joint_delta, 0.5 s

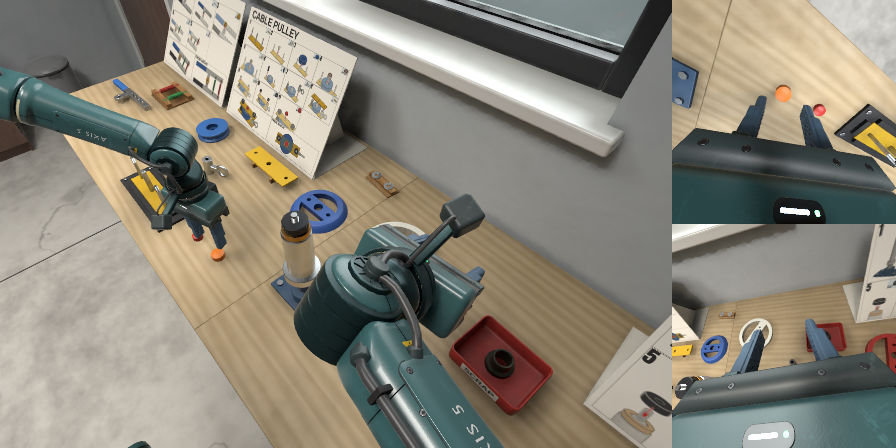R joints 71 59 -83 127 22 -74 -98, 521 -230 292, 82 -7 -57, -9 -100 -2, 58. L joints 78 40 -110 89 -100 62 -119, 466 215 68, 0 1 -100, -14 99 1, 48. Torso joints 484. Base. Camera 242 -299 654, 51 42 -75, 61 -79 -3

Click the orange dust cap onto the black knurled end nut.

L450467494432487458481498
